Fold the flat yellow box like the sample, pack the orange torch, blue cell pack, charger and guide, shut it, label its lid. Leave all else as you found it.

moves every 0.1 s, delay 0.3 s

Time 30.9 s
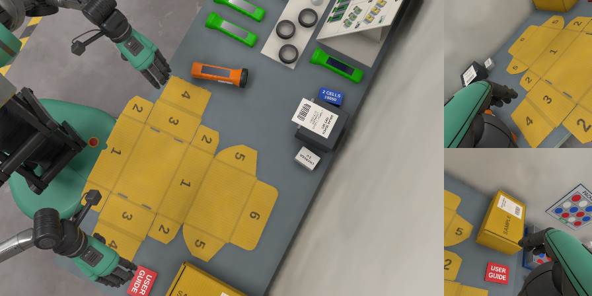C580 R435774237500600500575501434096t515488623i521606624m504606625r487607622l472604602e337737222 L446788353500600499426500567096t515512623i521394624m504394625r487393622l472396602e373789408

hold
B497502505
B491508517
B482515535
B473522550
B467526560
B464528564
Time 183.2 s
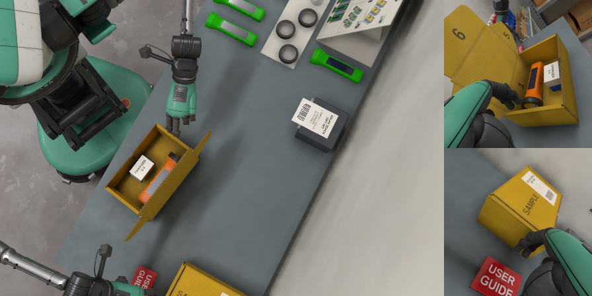C580 R442819212502600506592501460075t515501625i523592626m506592625r490541566l479539560e343780254 L473800330498599483512517598072t515497625i524410625m507409625r490460566l479461560e467774444

hold
L500500500500500500500
hold
L500500500
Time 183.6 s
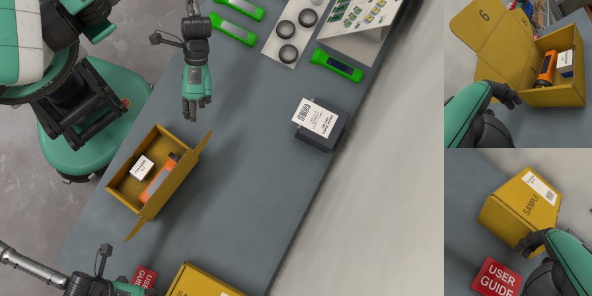C580 R442819212502600506592501460075t515501625i523592626m506592625r490541566l479539560e343780254 L478799335498598483504517598072t515497625i524410625m507409625r490460566l479461560e465777446

hold
hold
L500500500
hold
hold
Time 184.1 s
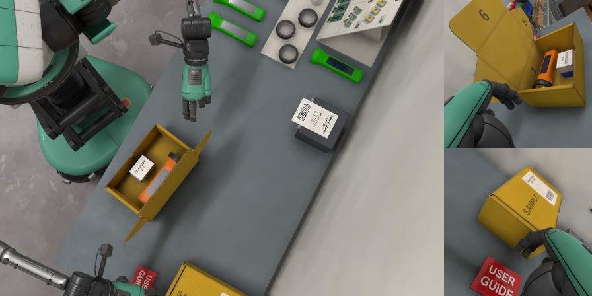C580 R442820212502600506592501460075t515501625i523592626m506592625r490541566l479539560e343780254 L478799335498598483504518598072t515497625i524410625m507409625r490460566l479461560e465777446

R500510500
R500519501
R500526501
R500524501
R499520500
R500514500i500499500m500497500
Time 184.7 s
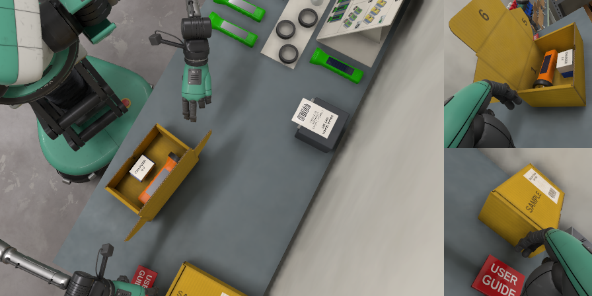C580 R442824212502600506592501460075t515501625i523592626m506592625r490541566l479539560e342783254 L478799335498598483504517598072t515497625i524410625m507409625r490460566l479461560e465777446

R500509500t500506500i500493500m500492500
R500506501t500510500i500490500m500488500
Rt500510500i500490500m500488500
R499502500t500509500i500490500m500488500
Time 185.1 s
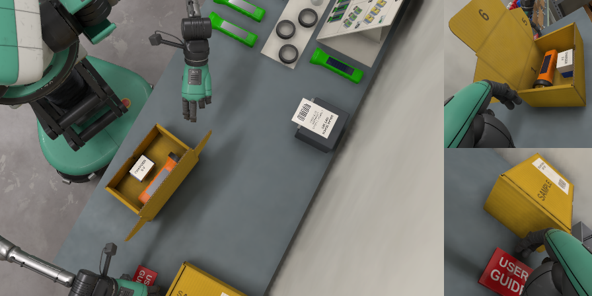C580 R442832212502600506592501460074t515501625i523591626m506590625r490541566l479539560e343786255 L478799335498598483504517598072t515497625i524410625m507409625r490460566l479461560e465776446

Rt500499500i500498500m500497500
Rt500502499m500499499l500500499
Rt501508499i500499499m500498499r500500497l500500498
Rt501512499i500497499m500496499l500500497
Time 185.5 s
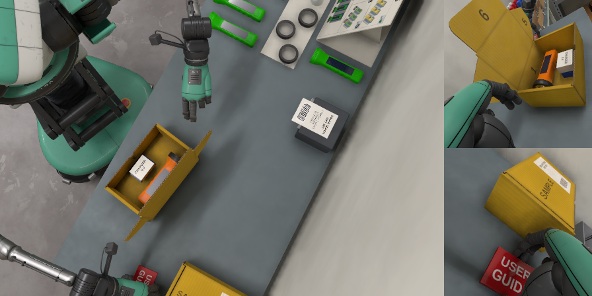C580 R442832212502600505592500460058t515508625i524581626m506581626r490541566l479539560e342786255 L478799335498598483504518598072t515497625i524410625m507409625r490460566l479461560e465776446

Rt501510500
R499500500t501512499i499492499m500492499r499500497l500500497
R499493500
R499482500r500500497l501501498
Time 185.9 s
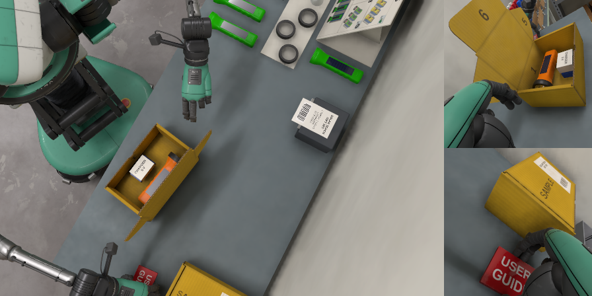C580 R442833212502600505592500460056t515511624i524582625m507582625r491540563l479539557e342786255 L478799335498598483504518598072t515497625i524410625m507409625r490460566l479461560e465776446

R500464500t500512499i500493500r500501497l501501498e500482497
R500455500
R500465501i500494500r500501497l500500498
R500486501
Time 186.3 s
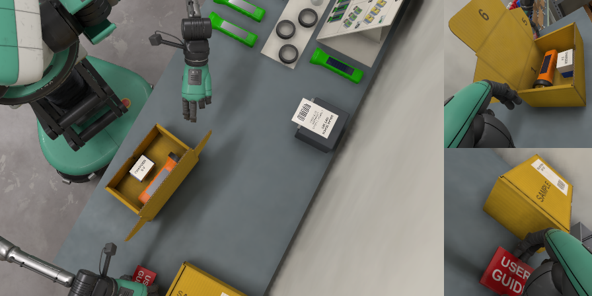C580 R442826212502600506592501460055t515510624i523580625m507580625r490541560l479540554e342783254 L478799335498598483504517598072t515497625i524410625m507409625r490460566l479461560e465777446

Rl500501498
hold
R500499500r499501499l500501499
hold
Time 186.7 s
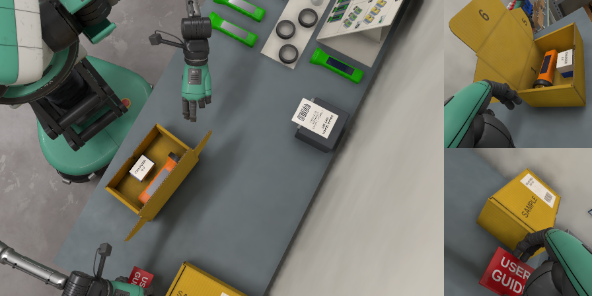C580 R442818212502600505592501460055t515510624i524580625m507580625r490541557l479540552e343779254 L478799335498598483504518598072t515497625i524410625m507409625r490460566l479461560e465777446

hold
R500499500
hold
hold
